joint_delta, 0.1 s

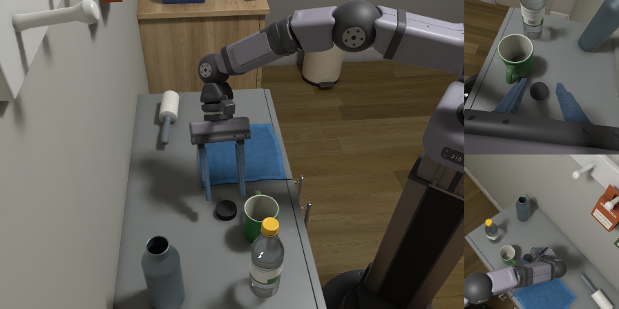R joints 70 73 51 34 75 -129, 371 -421 70, 42 40 -81, 70 -71 1, 66. Torso joints 861. Camera 885 -46 801, -59 -41 -69, -57 82 0

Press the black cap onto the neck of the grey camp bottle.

R500510496501496497500
